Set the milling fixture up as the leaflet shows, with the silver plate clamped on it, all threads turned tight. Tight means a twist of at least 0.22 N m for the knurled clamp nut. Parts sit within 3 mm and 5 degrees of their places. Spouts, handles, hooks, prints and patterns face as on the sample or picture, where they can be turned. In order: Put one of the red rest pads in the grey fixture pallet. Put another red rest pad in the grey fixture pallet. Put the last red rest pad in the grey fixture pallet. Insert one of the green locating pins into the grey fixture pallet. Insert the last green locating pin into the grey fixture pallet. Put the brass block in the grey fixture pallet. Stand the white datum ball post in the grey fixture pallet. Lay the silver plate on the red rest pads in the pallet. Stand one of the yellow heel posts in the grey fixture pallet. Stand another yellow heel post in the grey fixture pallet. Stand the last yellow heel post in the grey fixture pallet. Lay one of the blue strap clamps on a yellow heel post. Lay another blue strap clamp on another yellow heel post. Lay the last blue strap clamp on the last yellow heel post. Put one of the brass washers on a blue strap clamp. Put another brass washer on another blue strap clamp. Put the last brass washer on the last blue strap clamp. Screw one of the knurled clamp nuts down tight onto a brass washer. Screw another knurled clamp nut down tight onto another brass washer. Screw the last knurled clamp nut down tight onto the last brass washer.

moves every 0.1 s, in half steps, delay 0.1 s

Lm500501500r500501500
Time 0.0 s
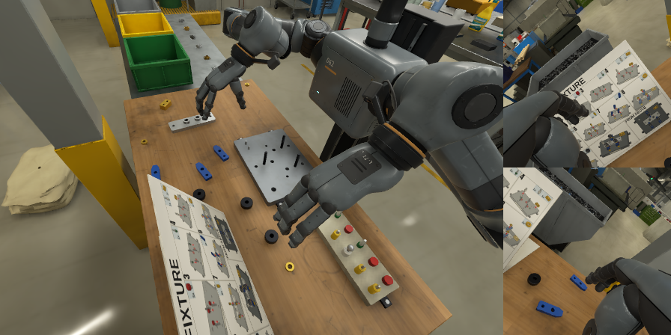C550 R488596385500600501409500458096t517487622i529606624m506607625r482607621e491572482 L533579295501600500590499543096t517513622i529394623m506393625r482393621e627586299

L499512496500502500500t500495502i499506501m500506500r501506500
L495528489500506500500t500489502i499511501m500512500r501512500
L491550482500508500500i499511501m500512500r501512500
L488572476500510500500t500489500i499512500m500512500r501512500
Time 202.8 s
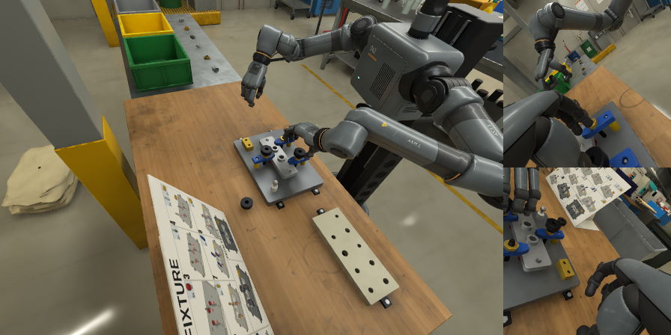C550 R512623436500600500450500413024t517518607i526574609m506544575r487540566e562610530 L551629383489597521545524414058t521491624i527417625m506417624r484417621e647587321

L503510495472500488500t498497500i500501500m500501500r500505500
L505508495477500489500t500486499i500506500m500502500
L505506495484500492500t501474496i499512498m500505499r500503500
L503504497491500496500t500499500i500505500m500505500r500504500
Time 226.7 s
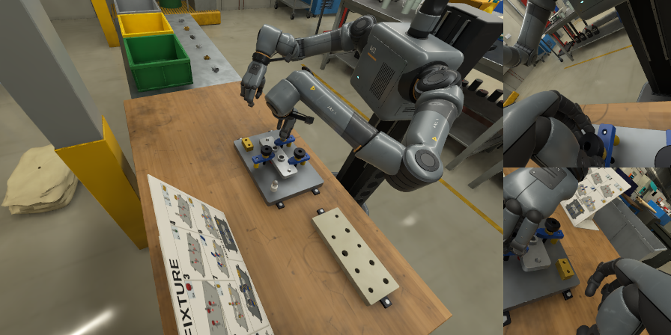C550 R511623437500600501450500413024t517518607i526574609m506544575r487540566e562609530 L541631402501600500462500407029t519477623i526431624m506431625r486434621e601592333

Li500499500m500499500r500499500
Lt499501500i500498500m500498500r500498500
Lt499501499i500498500m500497499r500497500
L500498500t499502500i500497500m500497500r500496500
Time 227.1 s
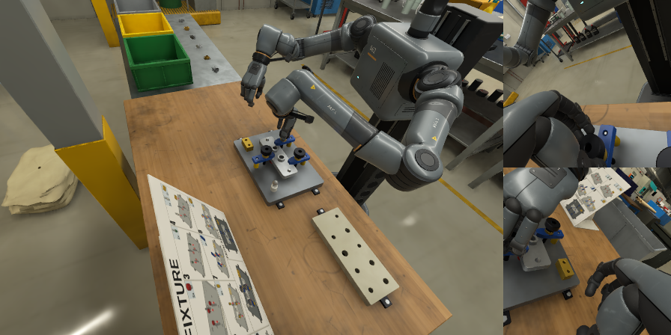C550 R511623437500600500450500413024t517518607i526574609m506544575r487540566e562609530 L541630402501600500462500408034t520480624i526429624m506429625r486433621e601592333

L500484500t499507500i501492500m500493500r499490500
L501468498t498504500i500496500m500497500r499492500
L512452481t498505500i501494500m500494500r499490500
L523442459i500497500
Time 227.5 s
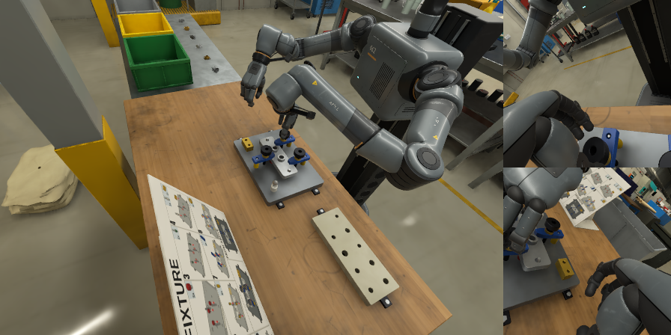C550 R511623437500600500450500413024t517518607i526574609m506544575r487540566e562609530 L541626402501600500461500408045t518485623i526423624m506424625r485424621e600591333

L535438440r500497500
L542440428
L543444424500500500500
L542450428
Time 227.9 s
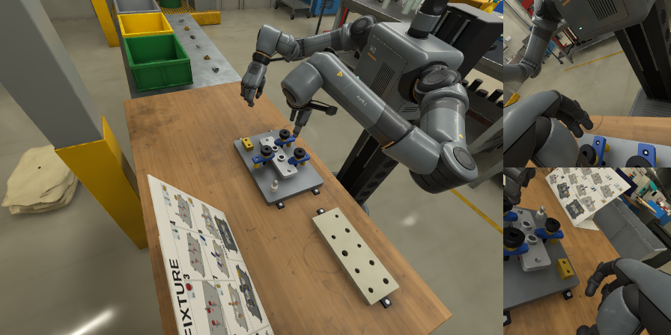C550 R511623437500600500450500413024t517518607i526574609m506544575r487540566e562609530 L549613388500600500462500408050t517487624i527420624m506420625r484420621e609584327

L533468442
L523486459
L511498479
L502500493498500500500
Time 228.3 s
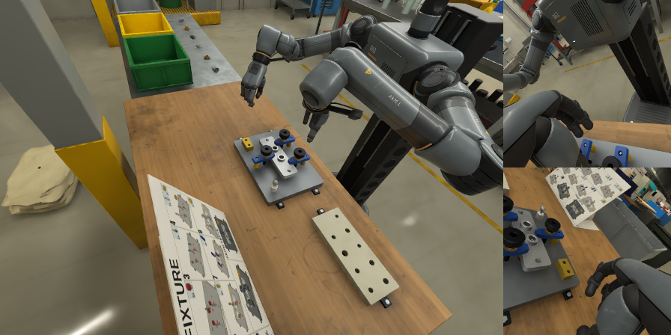C550 R512623437500600500450500413024t517518607i526574609m506544575r487540566e562609530 L555607377500600500462500408050t517487624i527420624m506420625r484420621e620577323

L500500500
hold
hold
hold
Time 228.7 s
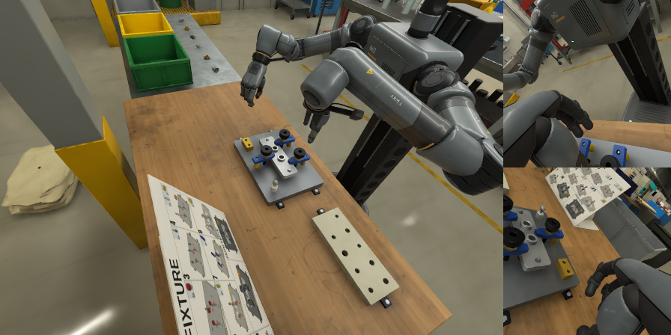C550 R511623437500600500450500413024t517518607i526574609m506544575r487540566e562609530 L555607377499600500462499408050t517487624i527420624m506420625r484420621e621577323

hold
hold
hold
hold
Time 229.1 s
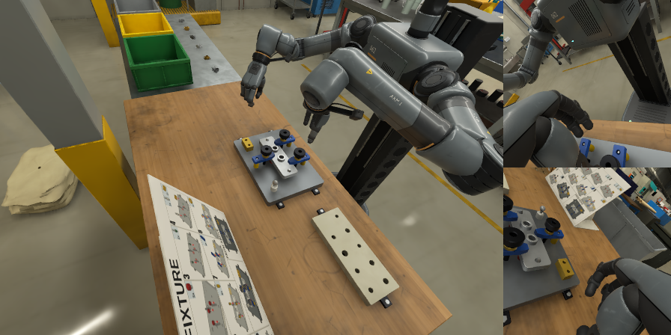C550 R511623437500600500450500413024t517518607i526574609m506544575r487540566e562609530 L555607377499600500462499408050t517487624i527420624m506420625r484420621e621577323

hold
hold
hold
hold
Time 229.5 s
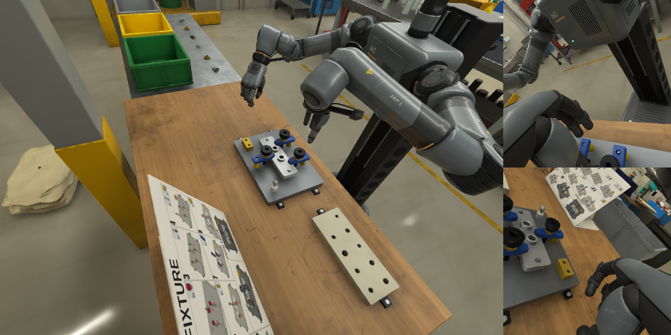C550 R511623437500600500450500413024t517518607i526574609m506544575r487540566e562609530 L555607377499600500462499408050t517487624i527420624m506420625r484420621e621577323

done
